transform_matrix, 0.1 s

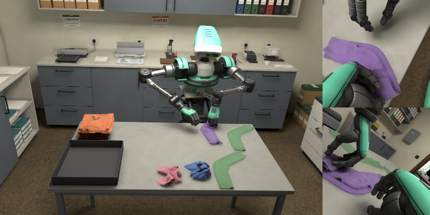R 491 -220 55, 28 25 -93, 68 63 38, 21, tips 15 29 124, 21 65 125, 4 65 125, -13 65 122, -28 68 110. L 450 -66 34, -34 27 -90, -69 57 44, 16, tips 15 -31 125, 21 -63 125, 4 -63 125, -12 -63 122, -27 -65 110. Base. Camera 2092 -903 1012, -87 23 -44, 25 97 3
right matrix: -0.677 0.680 0.281 0.491 0.736 0.628 0.253 -0.220 -0.005 0.378 -0.926 0.055; gripper: 0.021; thumb: 0.015 0.029 0.124; index: 0.021 0.065 0.125; middle: 0.004 0.065 0.125; ring: -0.013 0.065 0.122; little: -0.028 0.068 0.110
left matrix: -0.637 -0.690 -0.344 0.450 -0.771 0.575 0.274 -0.066 0.009 0.440 -0.898 0.034; gripper: 0.016; thumb: 0.015 -0.031 0.125; index: 0.021 -0.063 0.125; middle: 0.004 -0.063 0.125; ring: -0.012 -0.063 0.122; little: -0.027 -0.065 0.110
base: 0.000 0.000 0.000

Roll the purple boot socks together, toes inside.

right matrix: -0.677 0.680 0.281 0.492 0.736 0.628 0.253 -0.220 -0.004 0.378 -0.926 0.055; thumb: 0.015 0.030 0.124; index: 0.021 0.065 0.126; middle: 0.004 0.065 0.126; little: -0.028 0.067 0.109
left matrix: -0.636 -0.690 -0.344 0.449 -0.771 0.575 0.272 -0.065 0.010 0.439 -0.899 0.031; gripper: 0.017; thumb: 0.015 -0.030 0.125; little: -0.027 -0.065 0.109
